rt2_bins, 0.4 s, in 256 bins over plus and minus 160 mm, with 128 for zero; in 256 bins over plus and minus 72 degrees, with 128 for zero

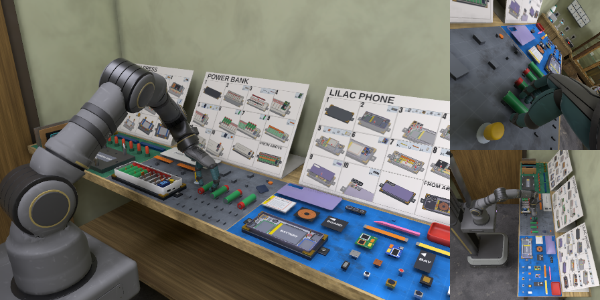R 525 16 18, 0 0 -100, 0 -100 0, 31, tips 13 18 104, 18 61 105, 3 61 105. Base. Camera -184 -594 494, 74 57 -37, 60 -80 -2

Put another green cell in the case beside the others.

0 129 128 128 128 128 128 194 128 133 128 128 122 128 128 123 128 128 128 128
